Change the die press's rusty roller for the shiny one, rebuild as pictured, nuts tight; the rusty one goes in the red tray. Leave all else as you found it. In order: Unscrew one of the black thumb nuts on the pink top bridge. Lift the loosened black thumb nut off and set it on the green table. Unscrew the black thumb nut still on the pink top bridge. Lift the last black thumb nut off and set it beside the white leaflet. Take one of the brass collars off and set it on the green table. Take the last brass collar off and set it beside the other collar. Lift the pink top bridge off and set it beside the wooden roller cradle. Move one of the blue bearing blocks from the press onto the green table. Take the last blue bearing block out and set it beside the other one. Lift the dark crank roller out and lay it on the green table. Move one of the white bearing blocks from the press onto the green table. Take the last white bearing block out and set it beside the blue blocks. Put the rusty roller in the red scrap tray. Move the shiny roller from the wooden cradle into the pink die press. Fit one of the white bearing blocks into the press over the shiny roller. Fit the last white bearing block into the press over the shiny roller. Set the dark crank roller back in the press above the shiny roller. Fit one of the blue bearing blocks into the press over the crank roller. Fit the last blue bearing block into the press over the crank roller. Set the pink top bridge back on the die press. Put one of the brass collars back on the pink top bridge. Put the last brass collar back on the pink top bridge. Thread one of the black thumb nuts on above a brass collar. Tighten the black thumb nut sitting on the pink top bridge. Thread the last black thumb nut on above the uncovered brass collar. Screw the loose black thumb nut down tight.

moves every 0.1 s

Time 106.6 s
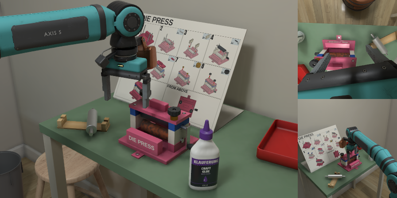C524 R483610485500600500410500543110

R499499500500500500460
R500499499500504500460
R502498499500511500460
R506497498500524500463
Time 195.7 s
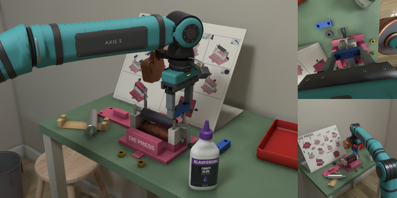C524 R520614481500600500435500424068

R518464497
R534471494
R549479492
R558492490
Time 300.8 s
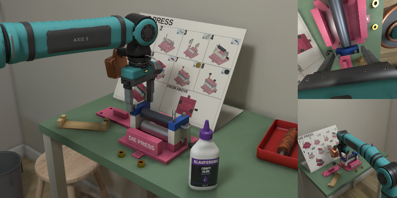C524 R492621506500600500435500424081

R481492529
R474507540
R470518546500500500460
R468527548501500500460
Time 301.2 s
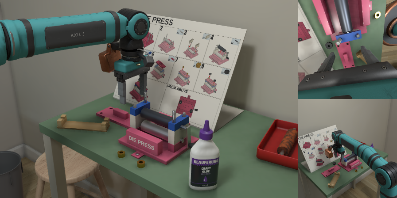C524 R486621517500600499435499424071

R469531546501500500460
R473531539
R478529531
R485523520
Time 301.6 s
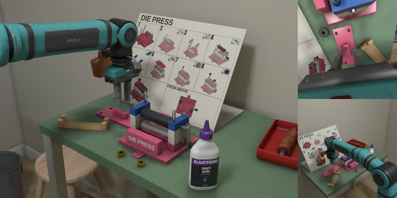C524 R477631530500600500435500424031

R491518512
hold
R498504502
hold
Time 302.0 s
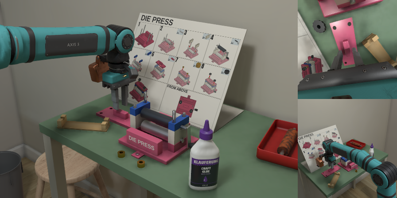C524 R475636533500600500435500424031

hold
hold
R499502499
R499505499
R499507499
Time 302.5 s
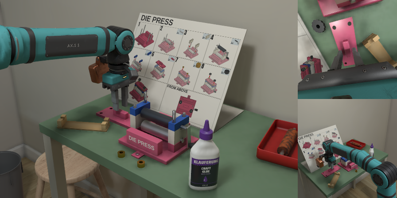C524 R475637533500600500435500424031

R499509499
R499513499
R499516499
R499516500
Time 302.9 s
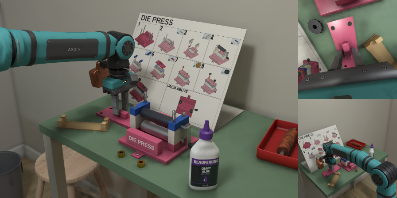C524 R475641533500600500435500424031

R499512500
R499507500
hold
R499500499
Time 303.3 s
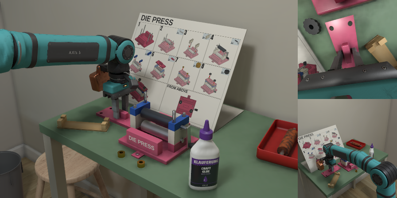C524 R475644533500600500435500424031

hold
hold
R499498499500500500479
hold
hold
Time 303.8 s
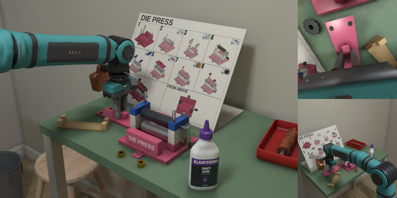C524 R475644533500600500435500424018

hold
R499495500
R499489500
R498476498
R496460495
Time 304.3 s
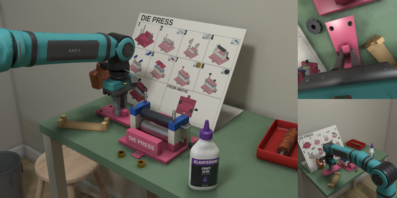C524 R475641533500600500435500424018

R493446489
R490439481
R487438473
R484440464
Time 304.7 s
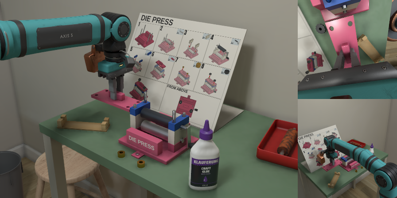C524 R472622527500600500435500424018

R484445457
R485449451
R490455446
R497461441
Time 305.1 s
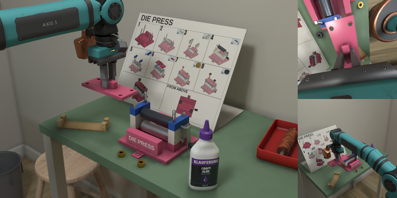C524 R468607512500600500435500424018

R509469441
R525478444
R541487453
R555496465
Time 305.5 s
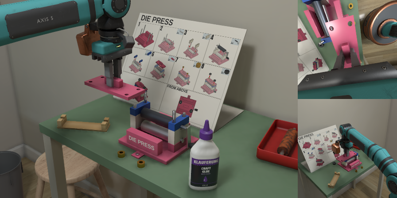C524 R476600495499600501435500424018

R564504479
R567509491
R564512499
R554512504
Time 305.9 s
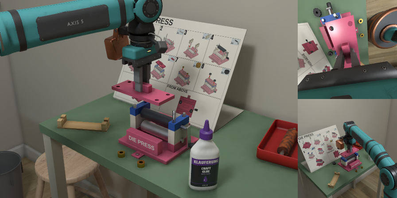C524 R497603492499600500435499424018

R540511505
R526509504
R514506503
R506503502
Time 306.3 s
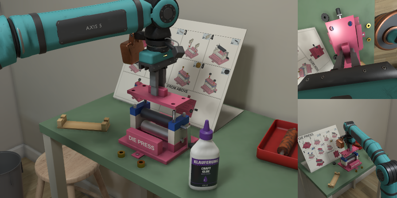C524 R506606493500600500435500424018

hold
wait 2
R499498499
R499499499
R499501499
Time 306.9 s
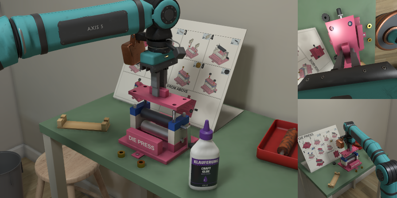C524 R506607493500600500435500424018

R499503499
R499504499
R499504499
R499505500
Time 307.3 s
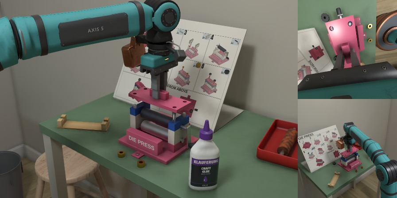C524 R506609493499600500435500424018

R498505500
R498505500
R498505499
R499505499
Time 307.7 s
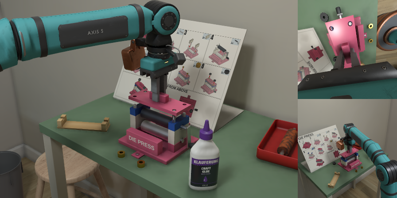C524 R506611493500600500435500424018

R499505499
R499505500
R498505500
R498505500
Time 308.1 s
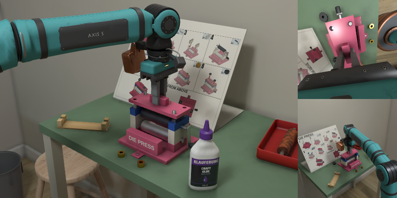C524 R506614493500600500435500424018

R498505499
R499505499
R499505499
R499505500
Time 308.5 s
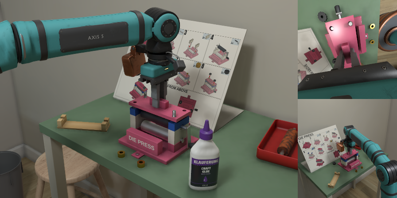C524 R506616493500600500435500424018

R499505500
R498505500
hold
hold
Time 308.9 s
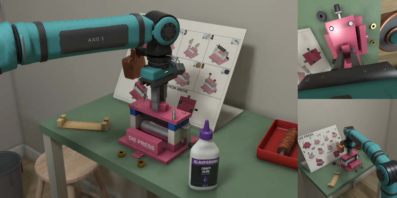C524 R506618493500600500435500424018

hold
hold
R499500499500500500512
hold
hold
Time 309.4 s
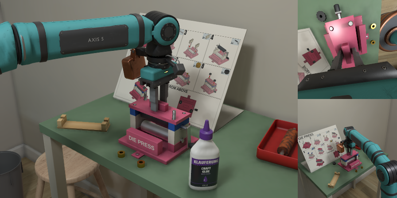C524 R506618493500600500435500424030

hold
R499495500
R499489500
R498478499
